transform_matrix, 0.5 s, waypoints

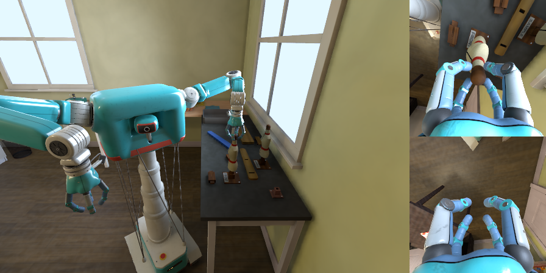R 423 -305 318, 1 -1 -100, 100 -1 1, 34, tips 0 -24 123, 24 0 123, 0 23 123, -24 0 123. L 301 403 288, 1 1 -100, -50 86 0, 33, tips 0 23 123, 23 0 123, 0 -23 123, -23 0 123. Base. Camera 947 -266 754, -72 52 -45, 58 81 1
right matrix: 0.010 1.000 0.006 0.423 1.000 -0.010 -0.013 -0.305 -0.013 0.006 -1.000 0.318; gripper: 0.034; thumb: 0.000 -0.024 0.123; index: 0.024 0.000 0.123; middle: 0.000 0.023 0.123; ring: -0.024 0.000 0.123
left matrix: -0.863 -0.505 0.006 0.301 -0.504 0.863 0.009 0.403 -0.010 0.005 -1.000 0.288; gripper: 0.033; thumb: 0.000 0.023 0.123; index: 0.023 0.000 0.123; middle: 0.000 -0.023 0.123; ring: -0.023 0.000 0.123
base: 0.000 0.000 0.000

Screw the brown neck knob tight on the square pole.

right matrix: 0.008 1.000 0.001 0.422 1.000 -0.008 -0.009 -0.305 -0.009 0.001 -1.000 0.317; index: 0.023 0.000 0.123
left matrix: -0.863 -0.505 0.007 0.301 -0.504 0.863 0.010 0.402 -0.011 0.005 -1.000 0.288; gripper: 0.023; thumb: 0.000 0.018 0.123; index: 0.018 0.000 0.123; middle: 0.000 -0.018 0.123; ring: -0.018 0.000 0.123
